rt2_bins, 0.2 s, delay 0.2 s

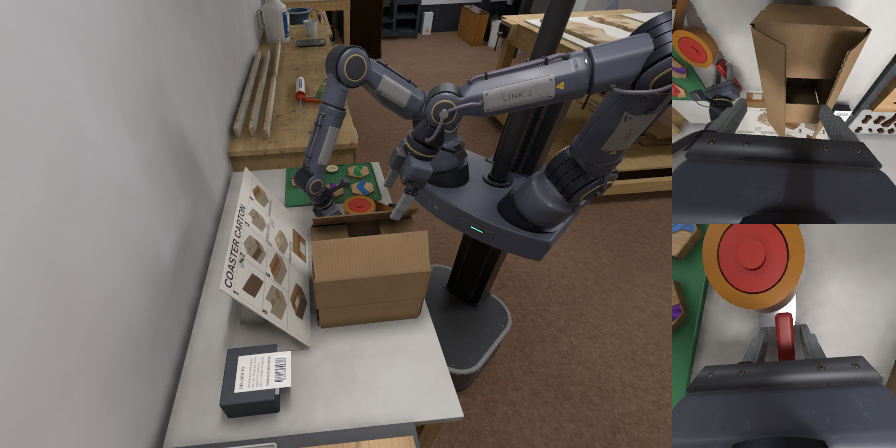R 382 -299 844, -39 11 -91, 30 95 -1, 45. L 439 -53 1125, 25 -23 -94, 66 75 -1, 105. Base. Camera 924 305 1591, -48 -56 -68, -74 68 -3

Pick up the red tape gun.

0 130 127 129 133 141 130 163 128 128 128 128 128 128 11 128 128 128
